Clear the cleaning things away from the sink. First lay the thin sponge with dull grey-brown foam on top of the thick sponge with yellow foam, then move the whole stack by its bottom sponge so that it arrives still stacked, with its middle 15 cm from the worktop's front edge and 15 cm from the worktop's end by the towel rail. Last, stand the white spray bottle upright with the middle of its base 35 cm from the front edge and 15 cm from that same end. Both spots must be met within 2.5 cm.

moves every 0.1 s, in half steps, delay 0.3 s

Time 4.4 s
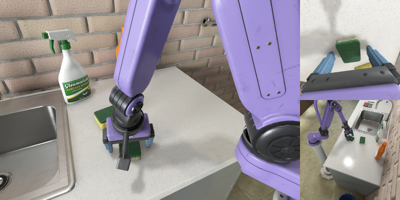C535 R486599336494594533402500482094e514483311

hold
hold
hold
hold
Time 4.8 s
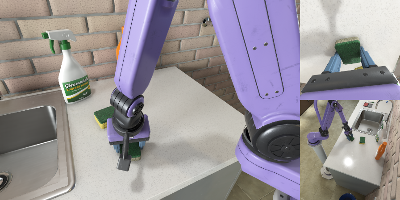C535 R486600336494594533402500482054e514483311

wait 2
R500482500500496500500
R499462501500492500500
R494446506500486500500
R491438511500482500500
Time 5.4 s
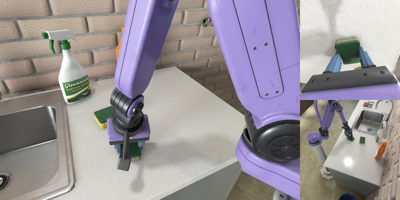C535 R486599336494594533402500481050e515482311

R489450520500484500500
R489470523501488499500
R491486514
hold
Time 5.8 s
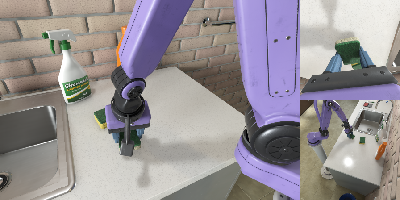C535 R485587338490594532404499471050e527477309

hold
hold
R494498511500492500500
R489496523500484500500
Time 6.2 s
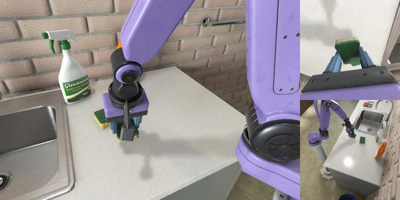C535 R483584341489594532405500468050e528477309

R484496527500468500500
R481496527500454500500
R483494528500448500500
R483494525500446500500
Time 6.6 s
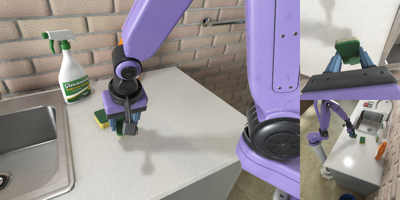C535 R481584344485594530411500455050e529477312

R484496521500446500500
R484498521500448500500
R486498523500448500500
R486496523500446500500e525518545
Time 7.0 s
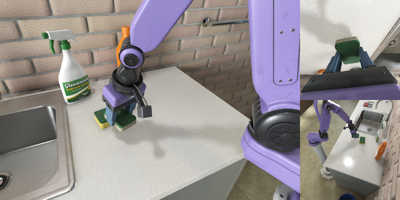C535 R477583350475594522435500424050e532478319

R486496523501444501500e527524547
R486498523501440501500e521528544
R486498525500434500500e510530541
R486498528500430500500
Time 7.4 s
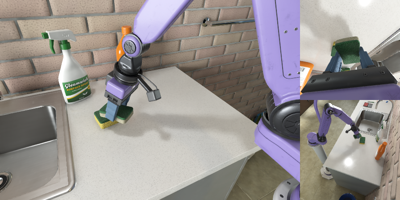C535 R474582355468594510470500405050e537482329

R484498530500430500500
R486500528500432500500
R487500527501438501500
R489500525501450501500
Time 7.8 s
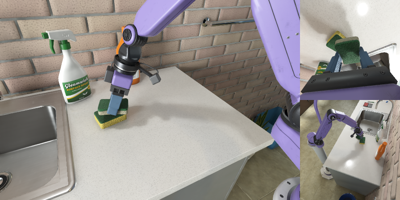C535 R471582361467594493520500402050e537488338

R489502525500468500500
R490502521500482500500
hold
hold
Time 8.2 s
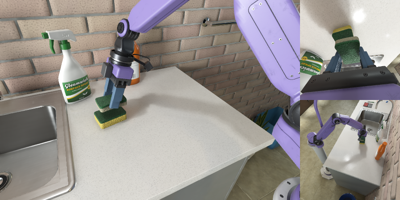C535 R468582367472594481554500416050e533495344

hold
R497512500500498500500
R494526497
R496534496
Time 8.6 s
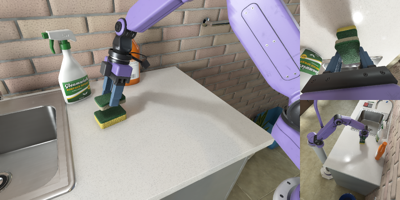C535 R467582368472594480557500418050e532496345

R496536496
R497528500
R499520499500500500539
R500510500
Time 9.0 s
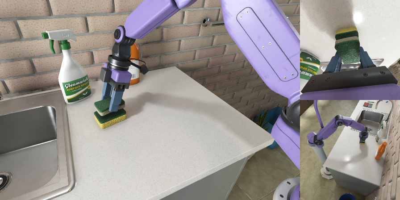C535 R466589367473594480558500418050e529499347

hold
hold
hold
hold
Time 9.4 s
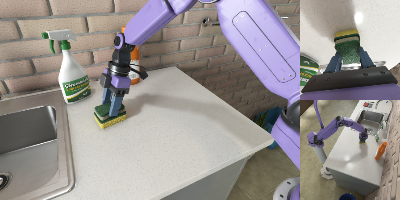C535 R466591367473594480558500418062e528500347

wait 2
R500516500
R499532499501500499500
R499536499
R499530499501498499473
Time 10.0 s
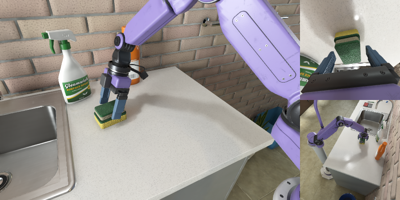C535 R466592367472594480558500418089e528501347

R500520500
R500510500
hold
hold
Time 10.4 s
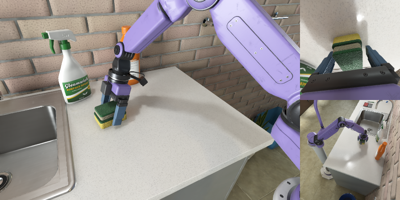C535 R466599367474595481559500419089e525504348

hold
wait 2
R500486500
R500470500
R508456500
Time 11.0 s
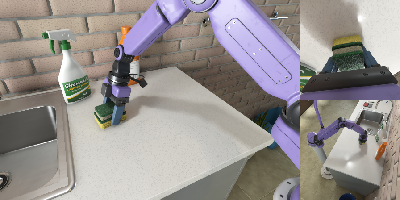C535 R466600367474595481558500419063e525504349

R517452500
R523464500
R521480499
R514492497
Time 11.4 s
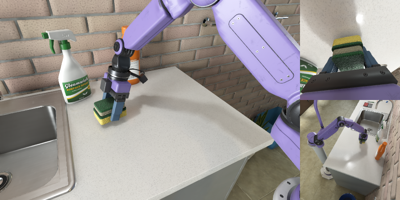C535 R467592367474595481558500419063e529499347

R504498499
hold
hold
R516500501500502500500
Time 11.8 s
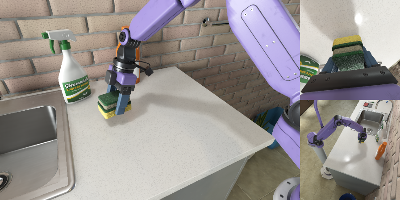C535 R471588367474595481558500419063e532496346

R534498500
R552498499500506500500
R566498499500514500500
R581498499500522500500
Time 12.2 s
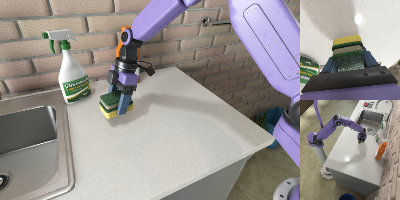C535 R475588367474595481558500418063e534495346

R589498499500530500500
R591498500500534500500
R588498500500534500500
R582500500499534499500
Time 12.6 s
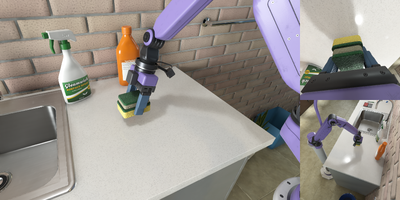C535 R492588367470594486544500410063e547488343

R579500500499536499500
R576500500500536500500
R571502500500534500500
R566502502499534499500
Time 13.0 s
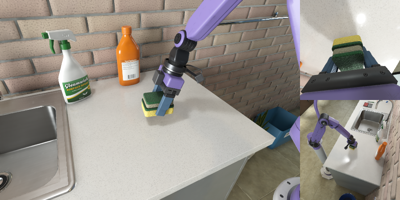C535 R510588367468594494518500402063e560483339

R564502502499536499500
R564504502500534500500
R565506500500532500500
R574506500500532500500
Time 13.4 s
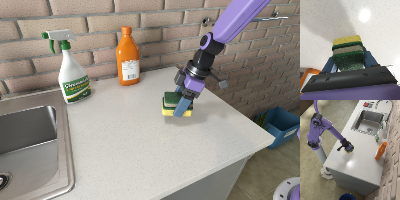C535 R525588367467594503491500400063e570479335

R578510499501530499500
R569520499501522499500
R555532499499512499500e518512516
R534536500e501516527
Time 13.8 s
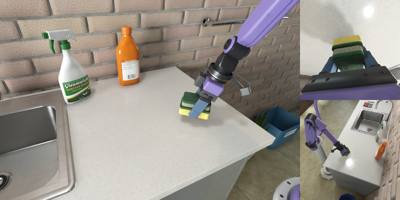C535 R541589367469594511467500406063e579478332

R514536500e491518528
R504530499e489516525
R500520500500500500527e489512520
R500510500e493506510
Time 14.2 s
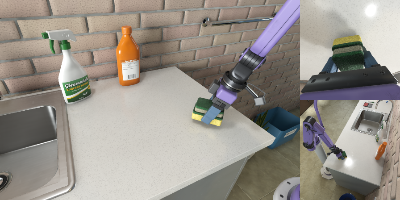C535 R549597367470595512462500408063e580481336

R500504500e497502503
hold
hold
hold
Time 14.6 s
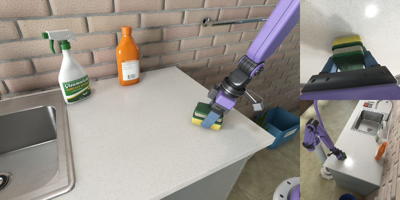C535 R549600367470595512462500408071e579483339

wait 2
R507482499
R511462497
R511452494
R511452492501500501500
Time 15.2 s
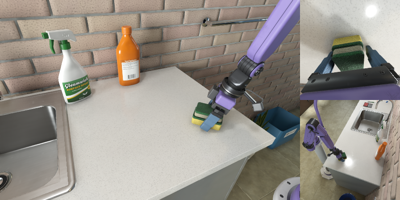C535 R550599367470595512462500408090e580481338

R513452493
R494444503503496506500e534486444
R459432515506492517500
R428436527508490525500
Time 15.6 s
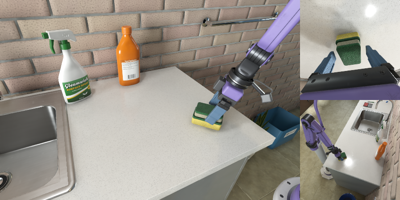C535 R552589365469594513462500408090e584475327

R405452535510490530500
R392462539510488533500
R389466542510488533500
R391466541510488533500
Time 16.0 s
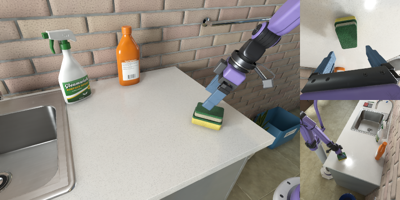C535 R542575369456588515467500406090e586474322

R390466539510488533500
R390464539508488534500
R391464538507488533500
R392464539507488533500
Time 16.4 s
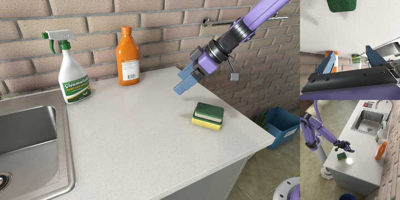C535 R518568378435574516476500403090e579477331

R392464539506490534500
R394466541506490534500
R394466538504488533500
R394466538503490531500
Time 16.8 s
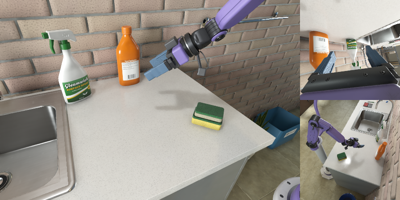C535 R494560386417555512485500401090e568483341

R394468538503490531500
R397474532503492528493
R402480526501494524500
R416490521500496517470
